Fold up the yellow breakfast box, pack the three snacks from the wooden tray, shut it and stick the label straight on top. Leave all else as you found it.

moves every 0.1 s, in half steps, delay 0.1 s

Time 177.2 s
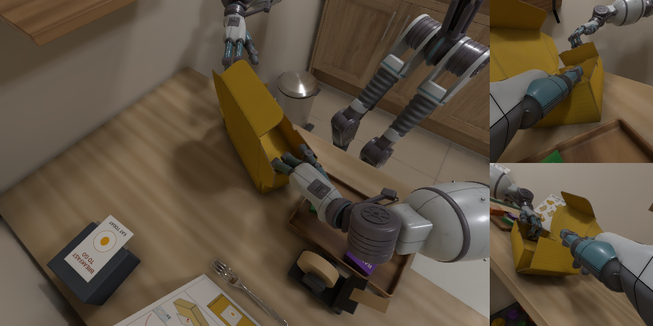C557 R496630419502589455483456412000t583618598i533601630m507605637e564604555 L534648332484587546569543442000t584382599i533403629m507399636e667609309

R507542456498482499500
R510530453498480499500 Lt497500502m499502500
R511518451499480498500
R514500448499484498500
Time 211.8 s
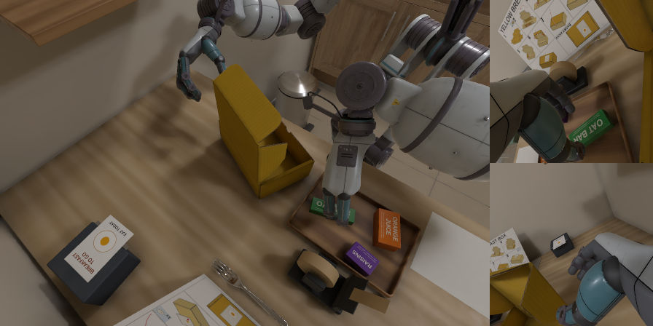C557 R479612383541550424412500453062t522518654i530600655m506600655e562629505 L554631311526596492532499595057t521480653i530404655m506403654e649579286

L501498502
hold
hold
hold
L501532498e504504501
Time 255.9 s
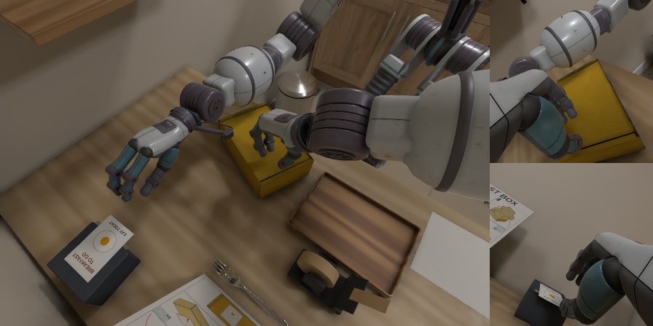C557 R445619310455562436464421449036t521530653i529586655m506586654e544616451 L518620336495600501562504421030t521468653i530417654m506417654e633529275

R472544460516498488500
R476548461511500493500
R475534465502500499500
R476516461497500503500
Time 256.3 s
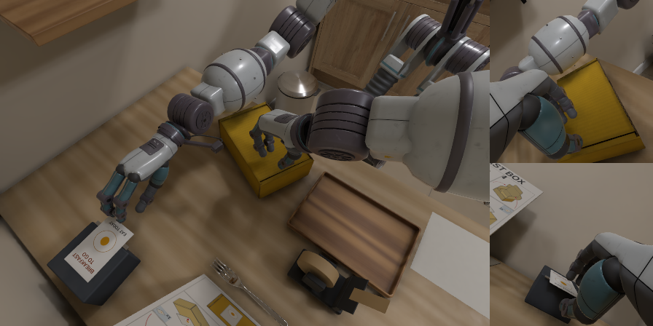C557 R440629303460571442460430442036t521530653i529586655m506586654e537608443 L518621336495600501562504421030t521468653i530417654m506417654e633529275

R476506463492500506500
R479504466490500505500
R484502483493500504500
hold
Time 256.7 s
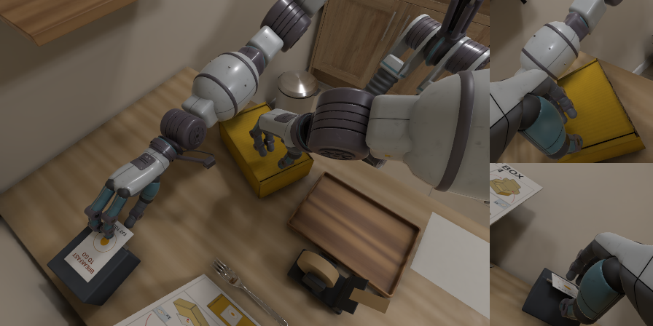C557 R435630295458566438462425446036t521530653i529586655m506586654e531599437 L518620336495600501562504421030t521468653i530417654m506417654e633529275

hold
hold
hold
hold
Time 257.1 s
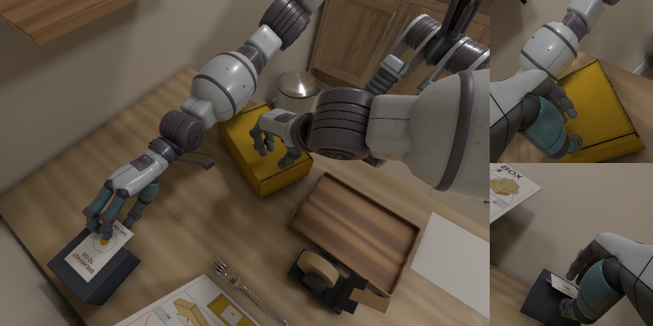C557 R434630295458566438463424446036t521530653i529586655m506586654e529597436 L518620336495600501562504421030t521468653i530417654m506417654e633529275

hold
R500498500
hold
hold
hold
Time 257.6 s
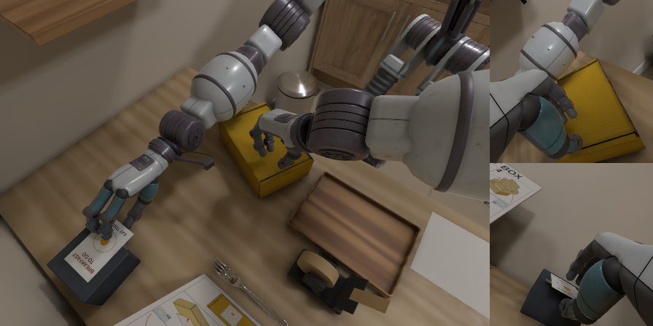C557 R434629295458566438463424446036t521530653i529586655m506586654e529597436 L518620336495600501562504421030t521468653i530417654m506417654e633529275

Rt500501500i500498500m500498500
Rt500504500i500495500m500495500
Ri500495500m500495500
Rt500503501i500495500m500495500
Rt500503501i500495500m500495500
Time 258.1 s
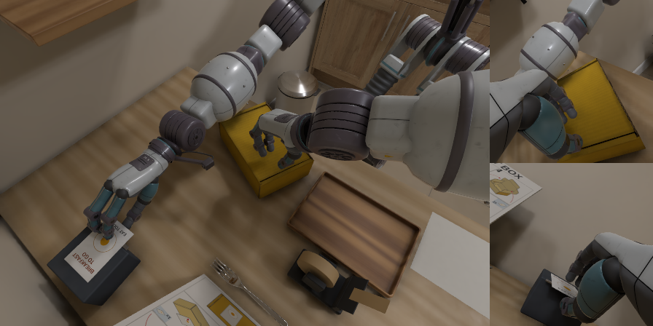C557 R434630295458566438463425446029t521533653i529581655m506582655e529597436 L518621336495600501562504421030t521468653i530417654m506417654e633529275

Rt500504500i500495500m500495500
Rt500506500i500495500m500495500
Rt500506500i500495500m500495500
Rt500505500i500494500m500495500
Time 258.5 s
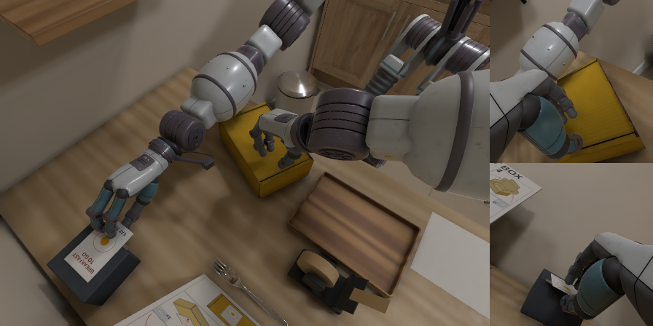C557 R434630295458566438463425446018t522537653i529575655m506575655e529597436 L518620336495600501562504421030t521468653i530417654m506417654e633529275

Rt500505500i500494500m500495500
Rt500505500i500494500m500495500
Rt500505500i500494500m500495500
Rt500506500m500495500
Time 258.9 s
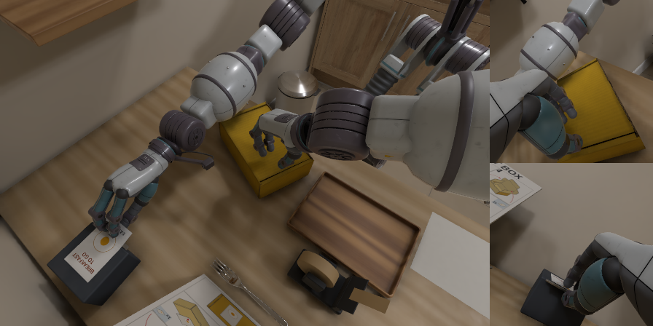C557 R434630295458566438463425446005t522544654i529568655m506569655e529597436 L518620336495600501562504421030t521468653i530417654m506417654e633529275

Rt500502499m500499499
Rt500505498i500495498m500499499
Rt500509497i500493497m500497498
Rt501511496i500492496
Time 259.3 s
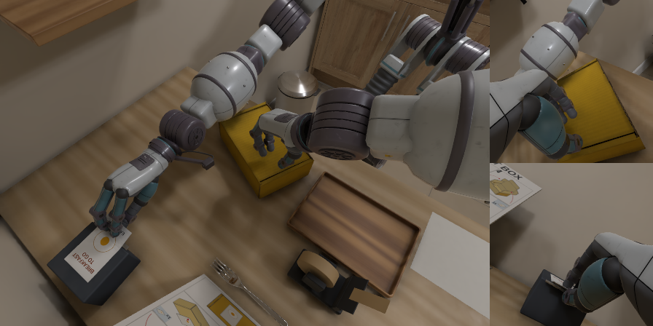C557 R434629295458565437463424446001t522545654i530566656m506567655e529597436 L518620336495600501562504421030t521468653i530417654m506417654e633529275

Rt501510497i500492497
Rt501508497m500496498
hold
Ri499491497
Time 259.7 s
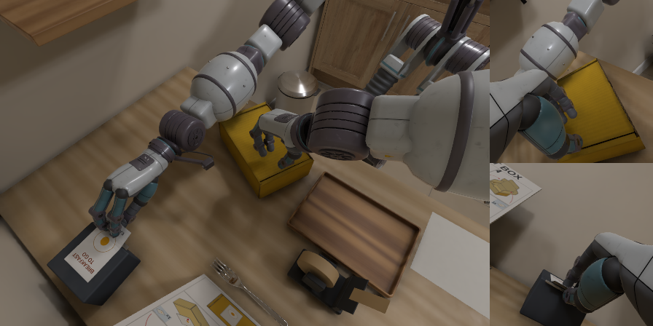C557 R434629295457565437463424446000t522548653i530566655m506567655e529597436 L518621336495600501562504421030t521468653i530417654m506417654e633529275

hold
R500492500
R498480499499500502500
R498470499
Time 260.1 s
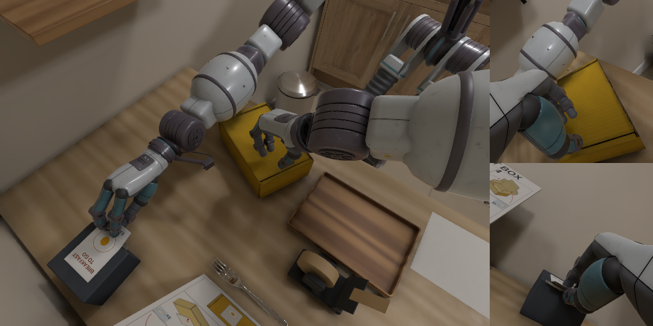C557 R434629295457565437463424446000t522548653i530566655m506567654e529597436 L518621336495600501562504421030t521468653i530417654m506417654e633529275

R500464500499500502500
R497450495498500501500
R495438490495500503500
R491428489
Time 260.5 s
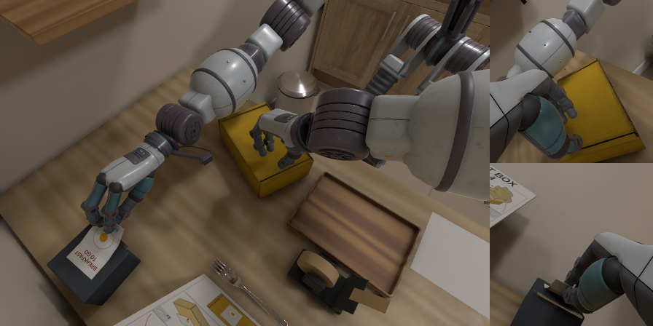C557 R434621295457564437464423447000t522548652i529564655m506566654e530598436 L518620336495600501562504421030t521468653i530417654m506417654e633529275

R493434489497500503500
R495456494
R499484498
hold
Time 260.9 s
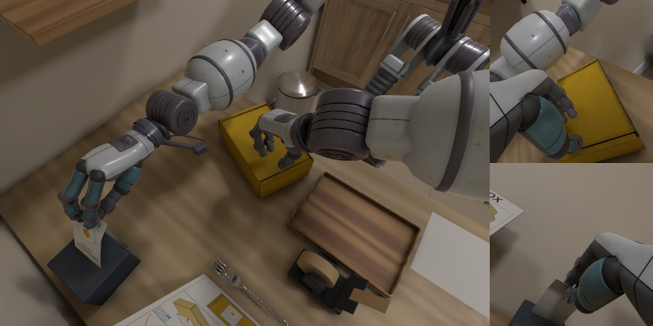C557 R432609292455562435465421449000t522548652i529564655m506566654e529596434 L518620336495600501562504421030t521468653i530417654m506417654e633529275

hold
hold
hold
Re494496505
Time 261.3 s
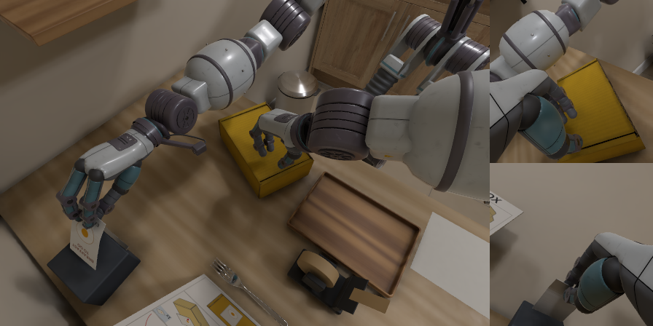C557 R432608292455562435465421449000t522548652i529564655m506566654e529596434 L518620336495600501562504421030t521468653i530417654m506417654e633529275

hold
Re489494507
hold
Re491494508
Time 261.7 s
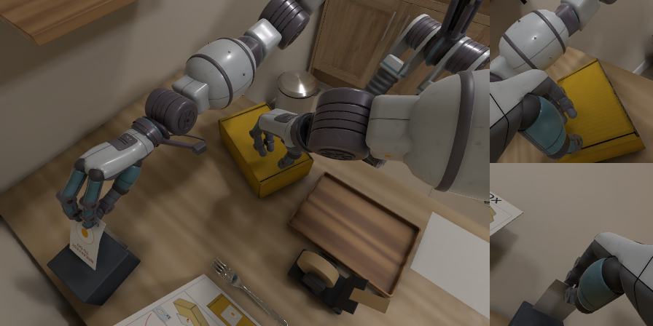C557 R432608292455562435465421449000t522548652i529564655m506566654e528595435 L518620336495600501562504421030t521468653i530417654m506417654e633529275

R502500499
Re492494506
hold
R503500505e490496512 Lm500499501
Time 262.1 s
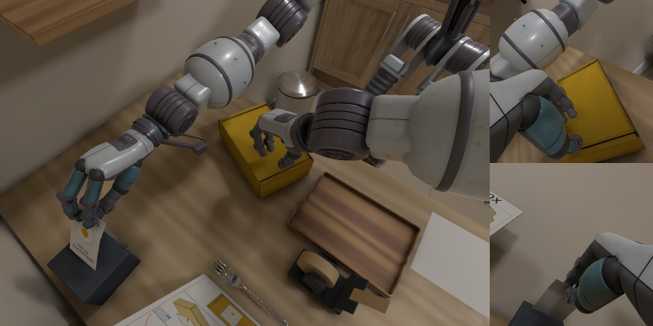C557 R432609292455562435465421449000t522548652i529564655m506566654e527594436 L518620336495600501562504421030t521468653i530417654m506417654e633529275

R519498533e492520552 L502498488
R539494571t500507498e495546597 L505498476
R553496594e505558619 L509498469
R557490595e510552616 L509494469
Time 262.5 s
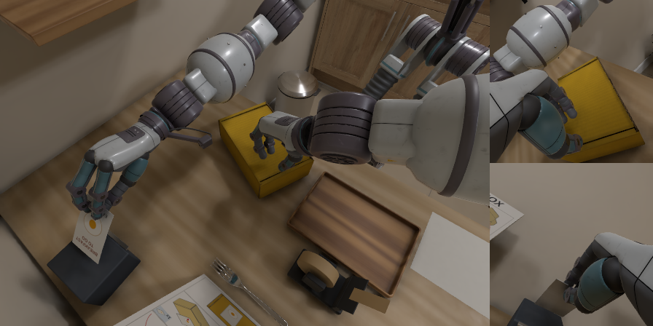C557 R436608299455562436465421449000t522548652i529564655m506566654e526598446 L519621333495600501562504421031t521468653i530417654m506416655e634529274

R555490592498502499500e525552604 L508494467
R558496591501506498500 L507498469
R562496586501512498500 L503498478
R567496583498516499500
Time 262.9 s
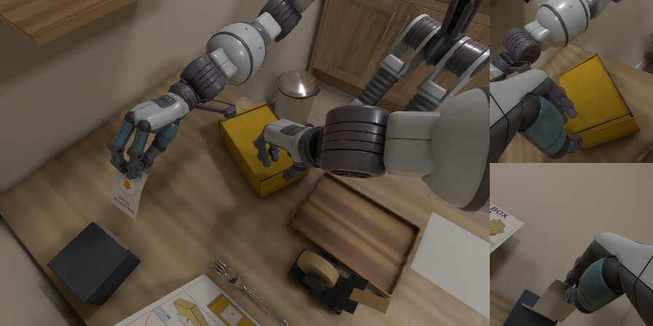C557 R448606318454562436464421450000t522548652i529564655m506566654e530610468 L521620327495600501562504421031t521468653i530417654m506416655e638530273

R574502579498520499500
R578500574498520499500
R587502564500520500500e613566520
R591506557500520500500e617558515
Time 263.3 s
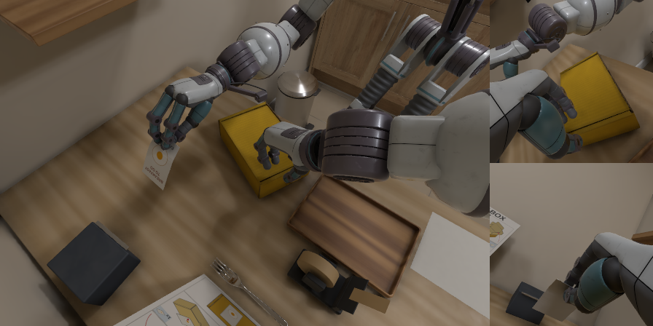C557 R463605335447561441457421456000t522548652i529564655m506566654e550625478 L521619326495600501562504421031t521468653i530417654m506416655e639530273

R595508552501522498500e602546521
R596506548499522498500e579530530
R599508545499522498500e579528528
R600510543500520500500e573524529
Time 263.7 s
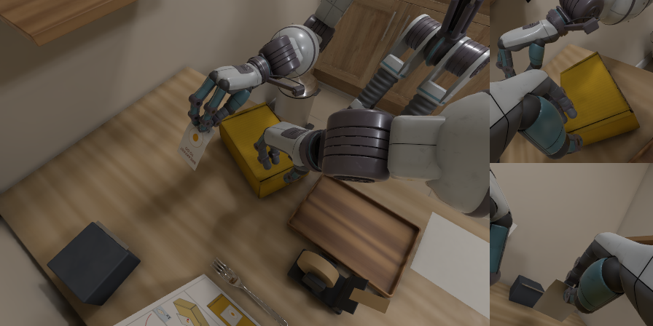C557 R482606347440561449451421463000t522548652i529564655m506566654e569634483 L521619326495600501562504421031t521468653i530417654m506416655e639530273

R600510541501520498500e563518532
R598508542501520498500e555512532
R600508543501518498500e571512528 L500500500
R596512542500512500500e584514528
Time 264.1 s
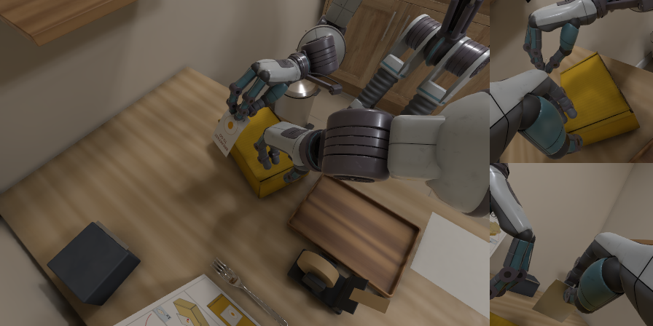C557 R502607356433561457446421471000t522548652i529564655m506566654e583638490 L521619326495600501562504421031t521468653i530417654m506416655e639530273

R567522529500508500500e568510523 L494500506
R533538514 L487502515
R512540508 L481502521
R510538507 L478506523
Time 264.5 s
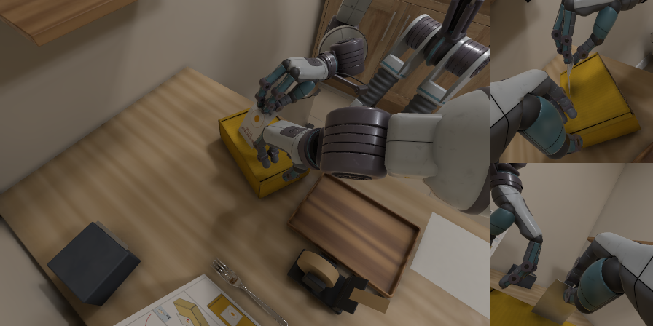C557 R516611363431561461444421476000t522548652i529564655m506566654e596640495 L520619327495600501562504421031t521468653i530417654m506416655e637530274

R514530509 L480504523
R518526510 L483502522
R517526507 L483500520
R513530506 L483502520
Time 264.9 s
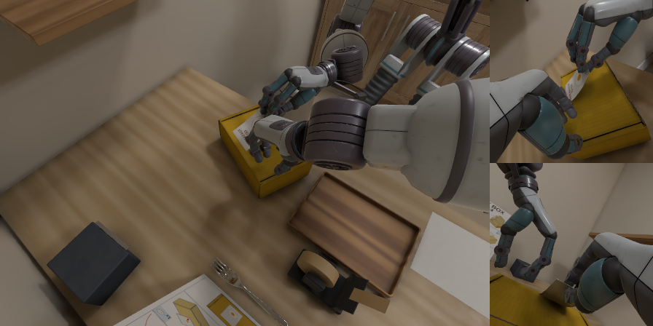C557 R518617365431561462444421475000t522548652i529564655m506566654e600640499 L516620332495600501562504421031t521468653i530417654m506416655e632531275

R509532505 L488502513e482494505
R507528504
R506518502
hold
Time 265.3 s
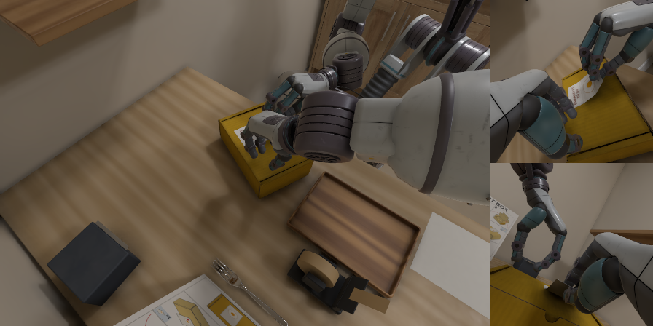C557 R521623366431561462444421475000t522548652i529564655m506566654e604639502 L513620335495600501562504421031t521468653i530417654m506416655e629530276

hold
hold
hold
hold
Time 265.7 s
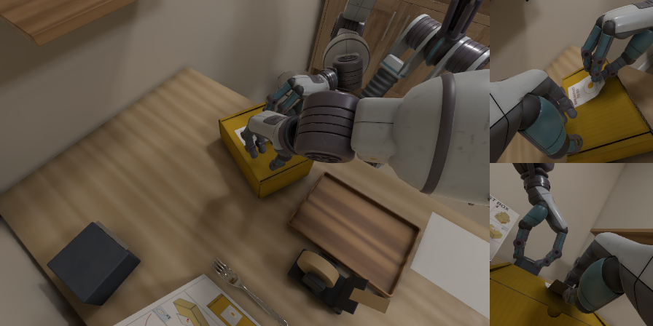C557 R521624366431561462444421475000t522548652i529564655m506566654e604639502 L513620335495600501562504421031t521468653i530417654m506416655e629530276

hold
Rt500506499i500493497 L499498502
hold
hold
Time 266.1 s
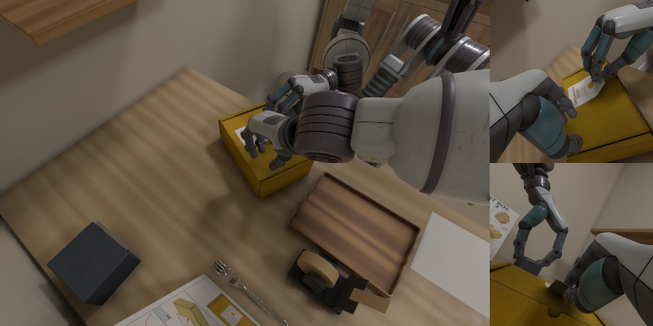C557 R521624366431561462444421475000t522548653i530564655m506566654e604639502 L513620335495600501562504421031t521468653i530417654m506416655e629530276

hold
L485500529
L469500560
L460500578e437492522
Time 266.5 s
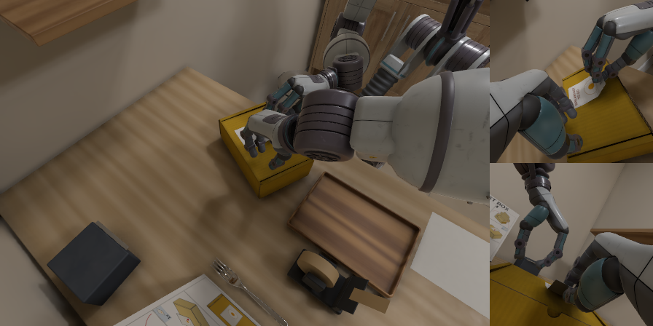C557 R521624366431561462444421475000t521548653i530564654m506566654e604639502 L512620337495600501562504421031t521468653i530417654m506416655e628530276

L460502576e436488524
L464510569e440496526
L472524556e447508523
L482522532
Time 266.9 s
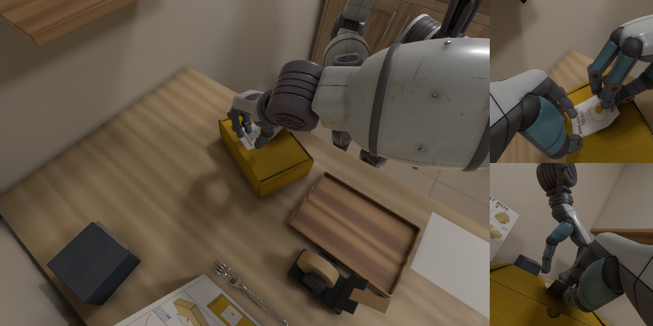C557 R521624366431561462444421475000t522548653i530564654m506566654e605639502 L504621352495600501562504421031t521468653i530417654m506416655e615529281

L492518512
L500514500
L504516499
hold
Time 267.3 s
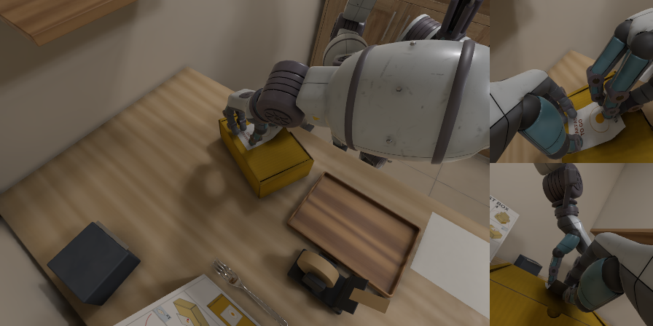C557 R521624366431561462444421475000t521548653i530564654m506566654e604639502 L502625356495600501562504421031t521468653i530417654m506416655e610531283

L500510500500502500500
L500510500
Lt501501500
Rt500505498i500495498
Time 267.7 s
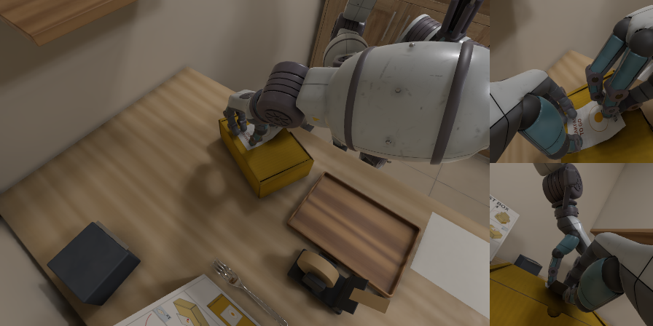C557 R521624366431561462444421475000t521548653i530564654m506566654e604639502 L502625356495600501561503421031t521467653i530417654m506416655e610531283

Rt500502499i500498499m500499499 L500510500498500499500
Rt500499500i500501500m500501500 L500510500495500496500t501501501
L499510502493500496500
Rt500499500i500501500m500501500 L500508500493500496500
